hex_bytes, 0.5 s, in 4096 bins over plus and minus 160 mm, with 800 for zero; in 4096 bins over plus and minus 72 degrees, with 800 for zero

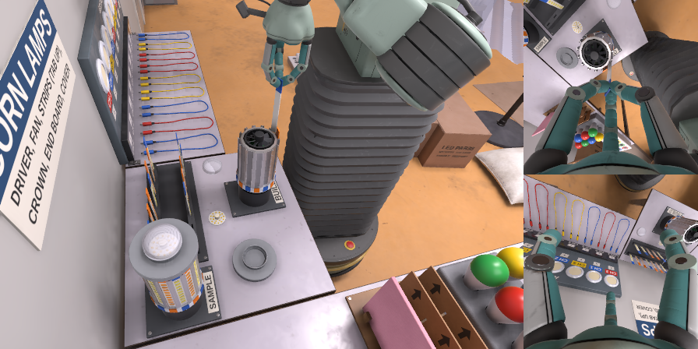R -145 211 834, 0 100 0, 9 0 -100, 142, tips 0 -82 147, 71 41 147, -71 41 147. L 61 338 564, -3 100 -1, -19 0 98, 0, tips 0 6 146, 8 -5 147, -6 -3 145. Base. Camera 1449, 5 75 66, 100 -7 0

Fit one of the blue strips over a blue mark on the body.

8008008008008008000008008008008008008008008008007E07FFBC9800800800F48800800800800800800800800800800800800
